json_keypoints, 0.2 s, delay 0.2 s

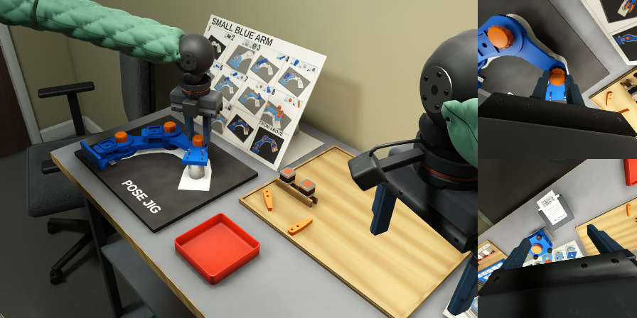R 526 -330 299, 0 0 -100, 32 95 0, 110. L 705 284 91, 0 0 -100, 47 -88 0, 31. Base. Camera 161 -435 663, 56 59 -58, 73 -68 1
{"right": {"points": [525.8, -330.0, 418.9, 505.1, -392.0, 299.1, 546.2, -268.6, 298.8]}, "left": {"points": [704.3, 284.1, 210.5, 716.5, 261.5, 90.6, 692.7, 306.4, 90.4]}, "base": [0.0, 0.0, 0.000]}

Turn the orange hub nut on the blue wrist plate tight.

{"right": {"points": [525.7, -330.7, 419.1, 505.1, -392.5, 299.2, 546.1, -269.1, 299.0]}, "left": {"points": [704.1, 283.7, 211.2, 700.2, 274.7, 91.2, 707.2, 293.4, 91.2]}}
